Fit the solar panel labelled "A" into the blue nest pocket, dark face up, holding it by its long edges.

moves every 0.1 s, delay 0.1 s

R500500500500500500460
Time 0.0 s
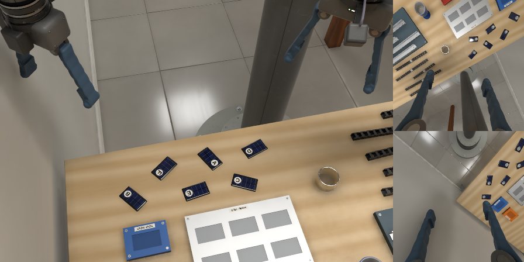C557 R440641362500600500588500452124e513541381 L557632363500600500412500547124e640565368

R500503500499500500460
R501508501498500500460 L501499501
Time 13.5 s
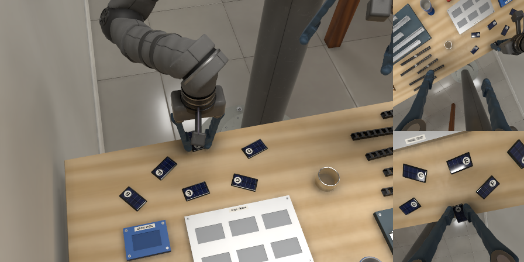C557 R501693364500600500401500484025e458663427 L563626368500600500412500547124e646562370

hold
R500502502500502500500
R500502502500504500500
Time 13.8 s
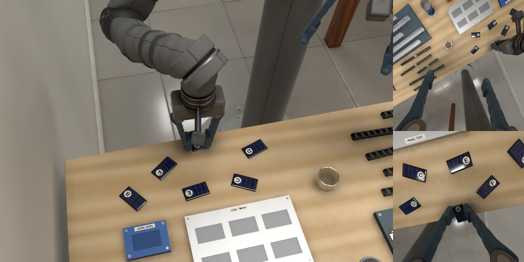C557 R501693364500600500401500484025e458663427 L563626368500600500412500547124e646562370

R499502503500507500500
R499502503500509500500
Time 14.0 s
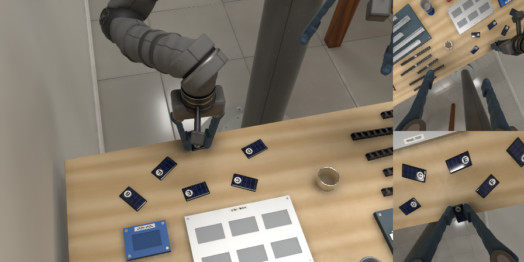C557 R501693364500600500401500486025e458663427 L563626368500600500412500547124e646562370

R499502503501509500500
R499502503501507500500
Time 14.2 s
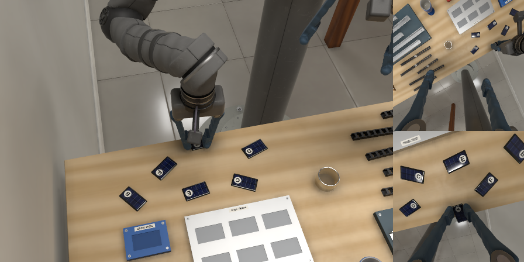C557 R501693365500600500400500490025e458663427 L563626368500600500412500547124e646562370

hold
R500502501500502500520
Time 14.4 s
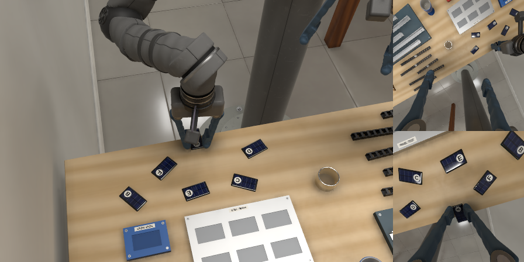C557 R501693365500600500400500495025e457663427 L563626368500600500412500547124e646562370

R500502501500501500500
hold
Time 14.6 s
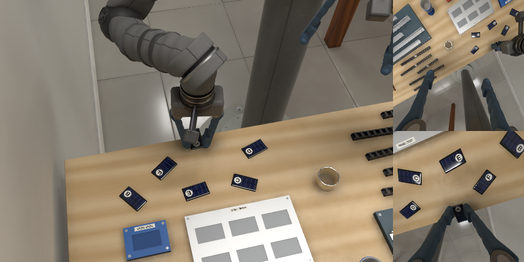C557 R501693365500600500400500495025e457663427 L563626368500600500412500547124e646562370

hold
hold
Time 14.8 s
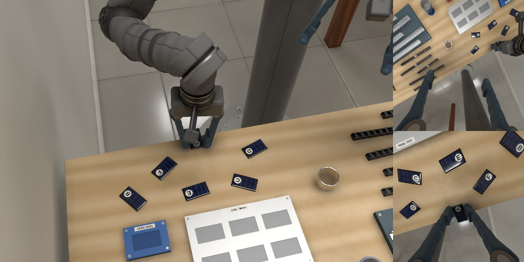C557 R501693365500600500400500496038e457663428 L563626368500600500412500547124e646562370

hold
hold
R498502501498500500500
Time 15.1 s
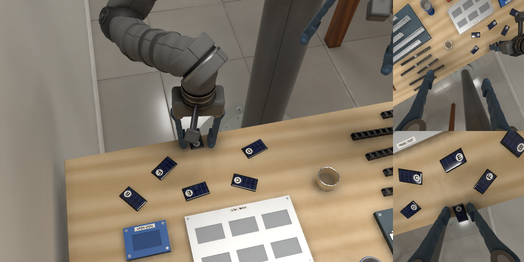C557 R501693365500600500400500496044e457663427 L563626368500600500412500547124e646562370

R498501502496499500500
R497499506492497499500
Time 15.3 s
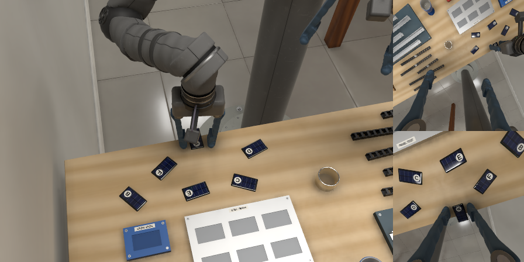C557 R501693365500600500400500496044e457663428 L563626368500600500412500547124e646562370

R497498510489495499500
R497498514486492499500
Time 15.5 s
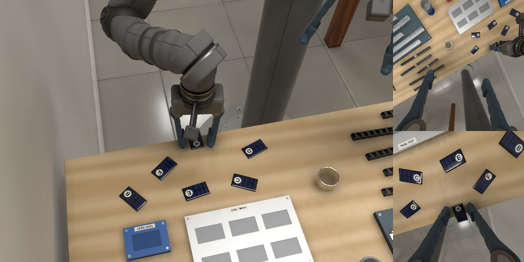C557 R501693366501600495400500494045e459666433 L563626368500600500412500547124e646562370

R496499516485490499500e514521554
R495501516485489498500e518521558
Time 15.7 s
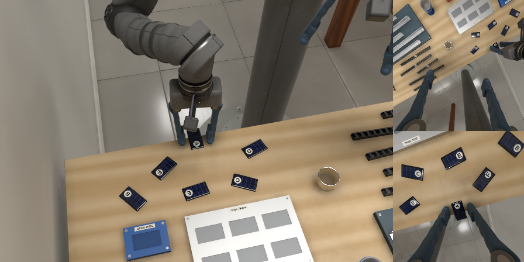C557 R501693368502599490400501491045e459667436 L563626368500600500412500547124e646562370

R495504516487490498500
R496506512490493499500
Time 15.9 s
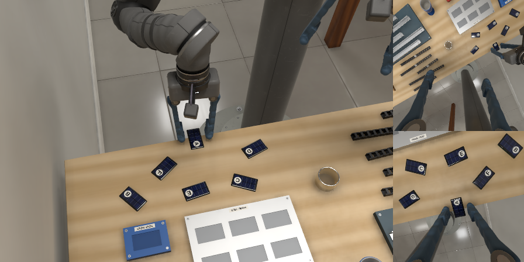C557 R500693370503598482401501485045e462671445 L563626368500600500412500547124e646562370

R497508509493495500500
hold
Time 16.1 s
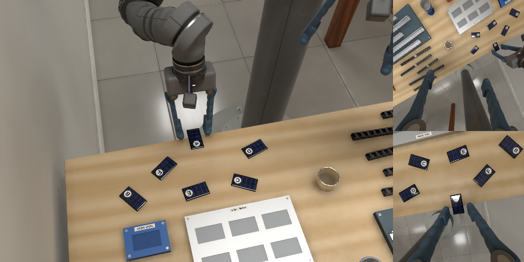C557 R499694372506597476402501480045e465673453 L563626368500600500412500547124e646562370

hold
R500501501500500500500
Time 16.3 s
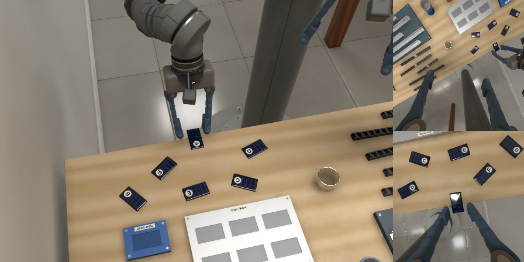C557 R499695373506596473402500478045e468674458 L563626368500600500412500547124e646562370

R500501500
hold
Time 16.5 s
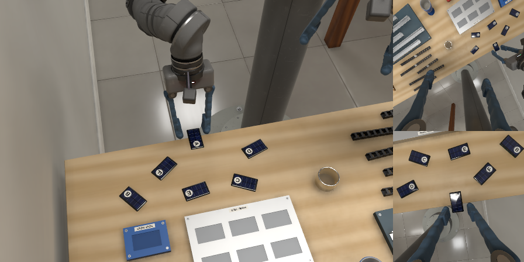C557 R499695374506596473402500478045e468675458 L563626368500600500412500547124e646562370

hold
R500500500
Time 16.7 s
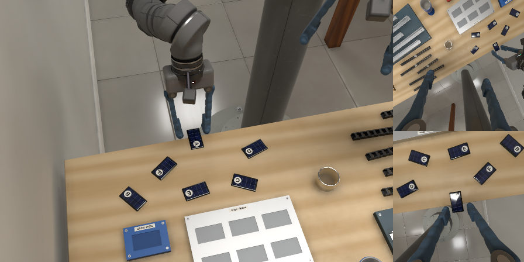C557 R499695374506596473402500478045e468675458 L563626368500600500412500547124e646562370

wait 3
R501500500500500500460
R501500500500500500460
R501500500500500500460
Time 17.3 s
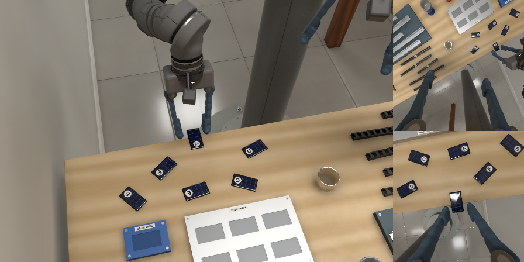C557 R499695374506596473402500478045e468675458 L563626368500600500412500547124e646562370

hold
R500500500500500500460
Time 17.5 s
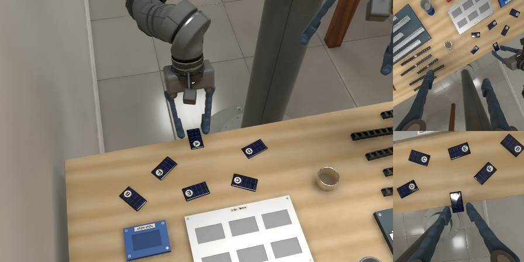C557 R499695374506596473402500478030e468675458 L563626368500600500412500547124e646562370

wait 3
R500496500
R500491500
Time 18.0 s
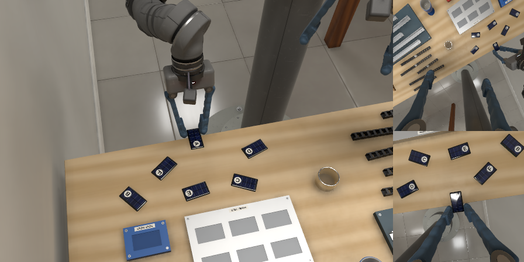C557 R499695374506596473402500478028e468675458 L563626368500600500412500547124e646562370

R500485497500502500500
R499482493500504500500
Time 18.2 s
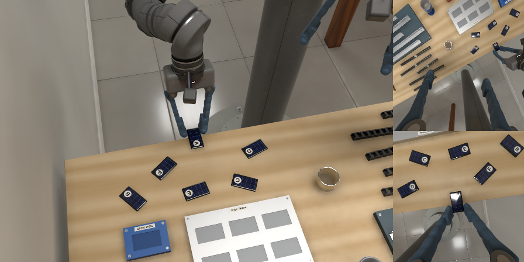C557 R499695374506596473402500478028e467674457 L563626368500600500412500547124e646562370

R498482482500509500500
R497484471500513500500
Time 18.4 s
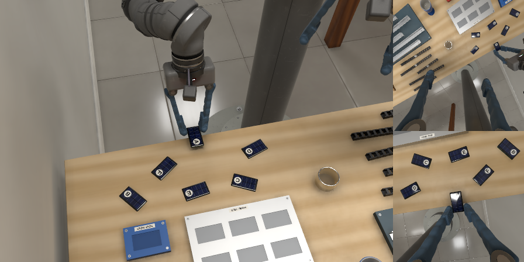C557 R499692373505596473402500480028e465673455 L563626368500600500412500547124e646562370

R497487460500519500500
R496489453500522500500
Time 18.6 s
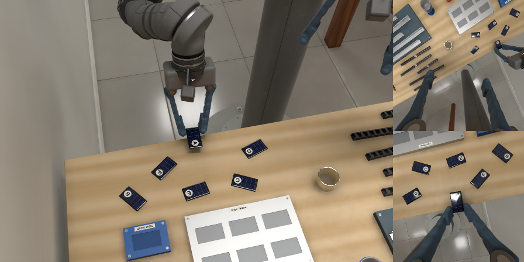C557 R499689370504596473401500486028e464672449 L563626368500600500412500547124e646562370

R495490449499525500500
R495492448499526500500
